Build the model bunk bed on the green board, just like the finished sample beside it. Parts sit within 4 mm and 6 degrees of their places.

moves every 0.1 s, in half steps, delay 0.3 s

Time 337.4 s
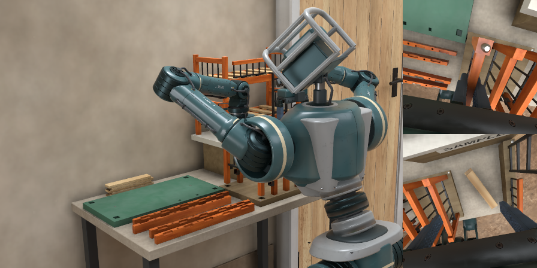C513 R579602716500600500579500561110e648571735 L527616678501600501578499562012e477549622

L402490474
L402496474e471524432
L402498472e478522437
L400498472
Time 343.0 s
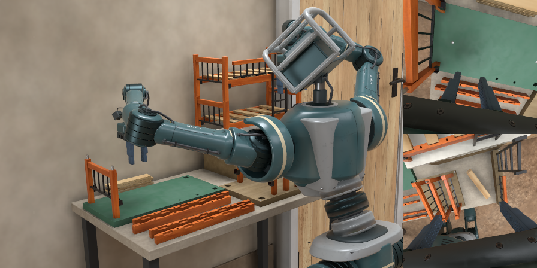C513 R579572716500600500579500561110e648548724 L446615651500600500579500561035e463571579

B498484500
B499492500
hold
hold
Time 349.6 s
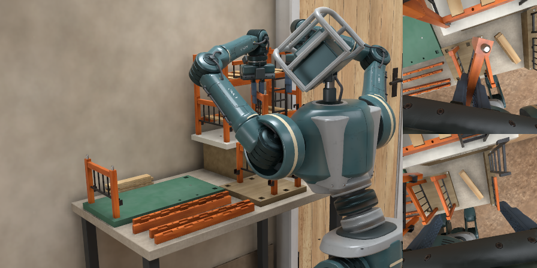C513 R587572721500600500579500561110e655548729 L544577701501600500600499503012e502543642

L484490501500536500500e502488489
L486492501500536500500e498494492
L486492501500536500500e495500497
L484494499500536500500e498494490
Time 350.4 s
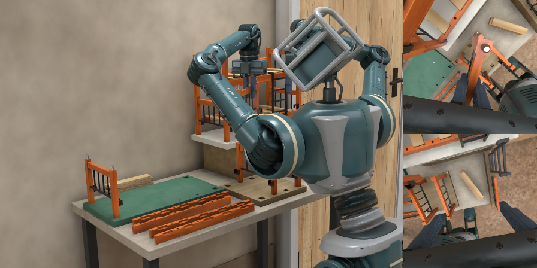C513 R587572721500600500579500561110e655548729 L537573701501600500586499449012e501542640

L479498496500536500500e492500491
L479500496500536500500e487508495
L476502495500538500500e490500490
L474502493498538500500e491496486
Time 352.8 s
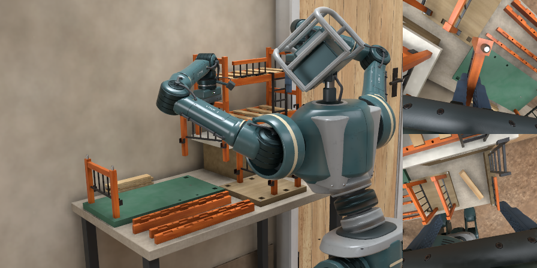C513 R587572721500600500579500561110e655548729 L500602696501600500439501421012e477562626

L485558507500526500500
L491538504500516500500
L496518501
hold
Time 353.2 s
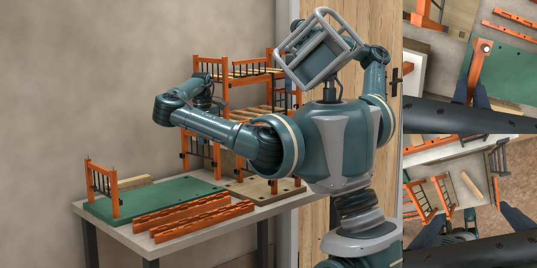C513 R587572721500600500579500561110e655548729 L497616697501600500424501436012e474570627

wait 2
L498502502502502502500
L498508502
L498512500
L500514500
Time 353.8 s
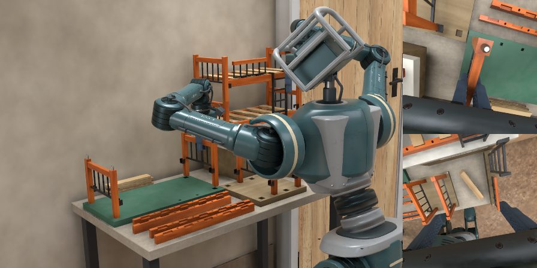C513 R587572721500600500579500561110e655548729 L496618697500600501422501438012e474572627

L500520500
L500524500
L500518500
hold
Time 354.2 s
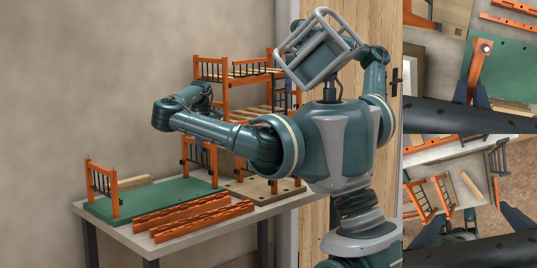C513 R587572721500600500579500561110e655548729 L496621697500600501421500438012e473573627

hold
L500502500500500500523
hold
hold
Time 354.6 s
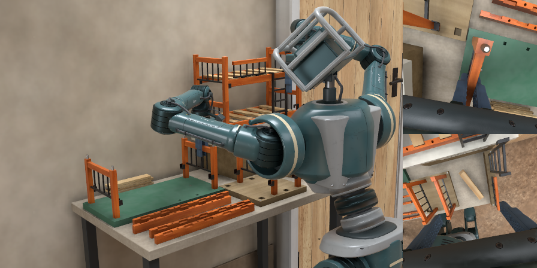C513 R587572721500600500579500561110e655548729 L496624698500600501421501438012e473574627

hold
hold
hold
L500486500
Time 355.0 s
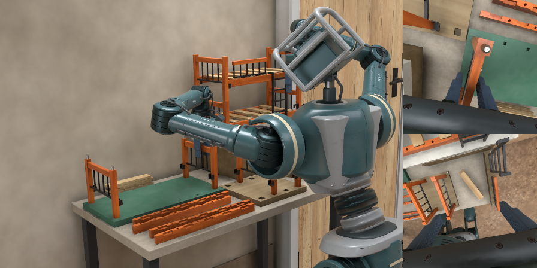C513 R587572721500600500579500561110e655548729 L496624697500600501421500438035e473574627

L500460500e506478499
L500442500500496500500e510468500
L500440498500488500500
L498452490500478500500
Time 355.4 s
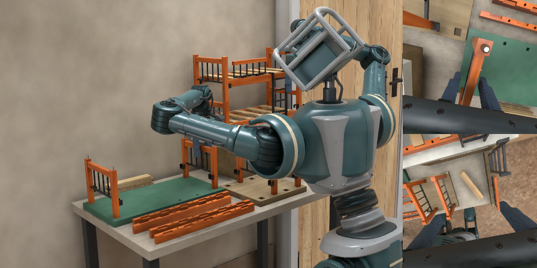C513 R587572721500600500579500561110e655548729 L496620697500600501421501438035e473572626

L496464480498470500500
L491476467498464498494
L488486455498462498500
L487496450498464498500
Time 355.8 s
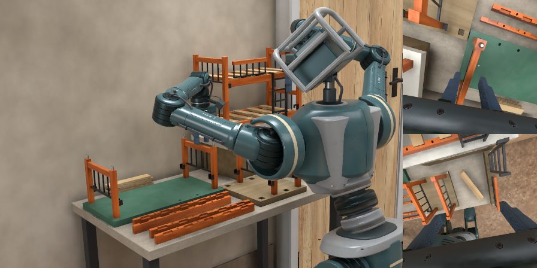C513 R587572721500600500579500561110e655548729 L495609695500600500432500427035e475567625

L487506450498464498500
L487514450496462499500
L487518450496464499500e490502451
L487522448498464498500
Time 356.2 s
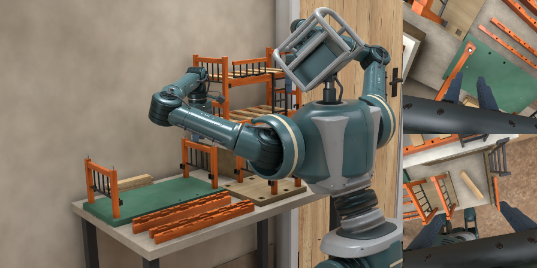C513 R587572721500600500579500561110e655548729 L493608686502600499452500412029e472567615

L488526443498464498500
L487532437496464499500
L486538433496464499500
L485544430496462501500
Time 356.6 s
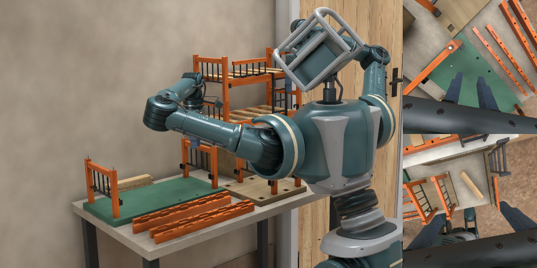C513 R587572721500600500579500561110e655548729 L490613673503600497482498402029e469569603

L485548428496462501500
L485550428496464499500
L484552426496464501500
L486552425496464501500
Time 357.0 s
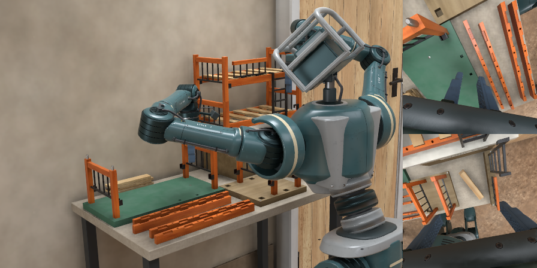C513 R587572721500600500579500561110e655548729 L488621660504600496507495400029e468576588

L487552429496464501500
L489548437496464501500
L491542449496464501500
L493534465498468502500
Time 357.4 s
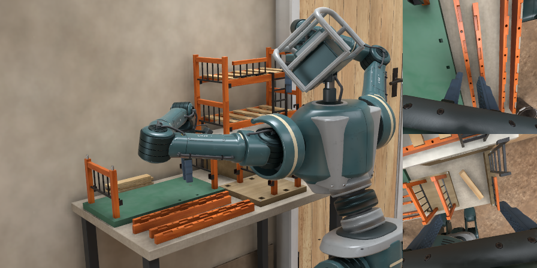C513 R587572721500600500579500561110e655548729 L484634641506600494538492408029e471584571

L496524480498474502500
L498512490498482500500
L500504498
hold
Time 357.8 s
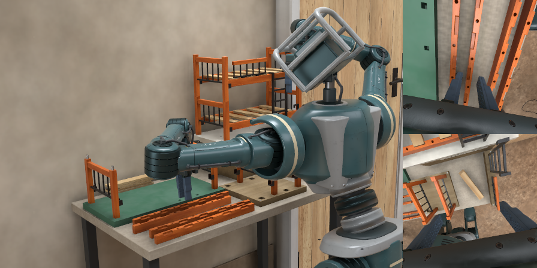C513 R587572721500600500579500561110e655548729 L483641633506600494557492419029e475589562

hold
L500514498
L498528498
L498536498
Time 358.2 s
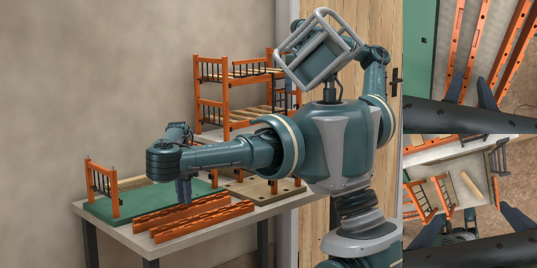C513 R587572721500600500579500561110e655548729 L483643633507600494562491422029e475589562

L500536500
L500534500
L500530500
L500518500
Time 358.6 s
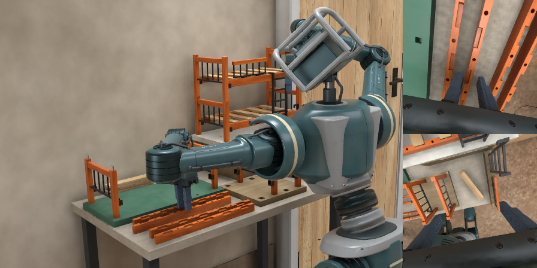C513 R587572721500600500579500561110e655548729 L482650632507600493562491422029e475590562

hold
hold
L500498500500500500472
hold
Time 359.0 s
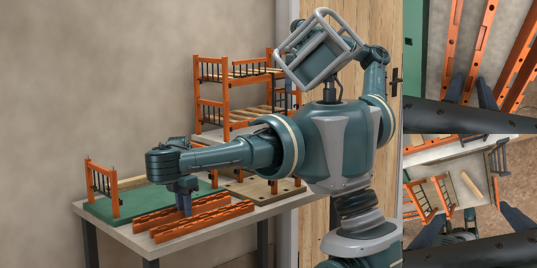C513 R587572721500600500579500561110e655548729 L482654632507600493562491422029e475591562

hold
hold
hold
hold
L500498500
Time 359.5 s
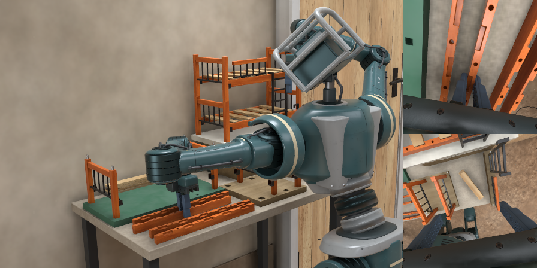C513 R587572721500600500579500561110e655548729 L482654632507600493562491422012e475591562

L500482500
L500462500
L499450504
L494442509500500502500
L486428521e492474520
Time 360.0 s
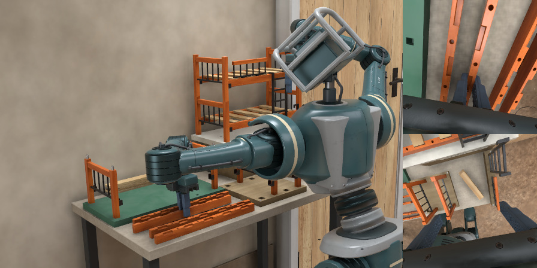C513 R587572721500600500579500561110e655548729 L482649632507600494562491422011e475590561

L480416533500500502500
L480412539502500502500
L484412538502500502500
L484410538503500503500
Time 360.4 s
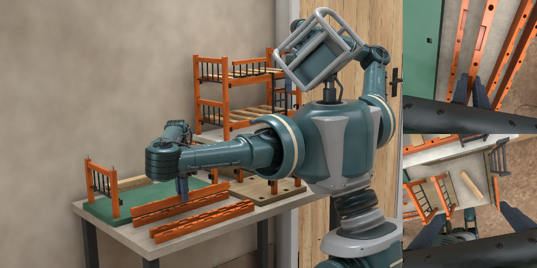C513 R587572721500600500579500561110e655548729 L480636636506600494562492422011e473586566

L482412539503500503500
L474416542505500503500
L468426544505500503500e497460544
L468460542505500503500e499470533
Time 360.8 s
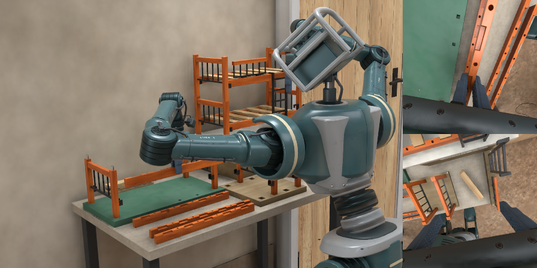C513 R587572721500600500579500561110e655548729 L476616644504600496562495422011e470578575

L475496534503500503500
L484508520503500503500
hold
hold
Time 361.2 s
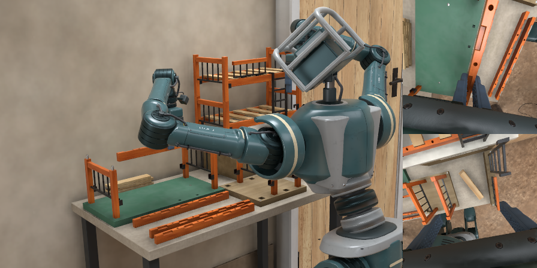C513 R587572721500600500579500561110e655548729 L470604653502600500562498421011e470572583

hold
L500514500498500502500
L500528498495500505500
L498528498
